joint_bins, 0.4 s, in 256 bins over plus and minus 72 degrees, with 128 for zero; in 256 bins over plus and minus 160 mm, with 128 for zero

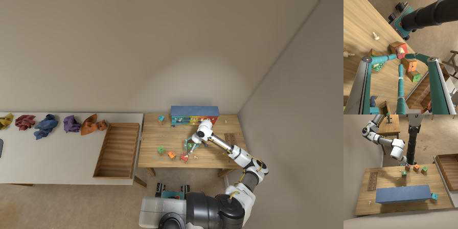R joints 46 45 -62 114 85 -90 -46, 407 -107 956, -31 31 -90, -23 89 38, 29, tips 0 -21 200, 18 10 200, -18 11 199. Torso joints 528. Base. Camera 45 -3 2040, 54 5 -84, 8 -100 0

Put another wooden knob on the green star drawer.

131 121 117 136 109 117 151 43 128 128 128 128 128 128 128 128 128 128 128 128 128
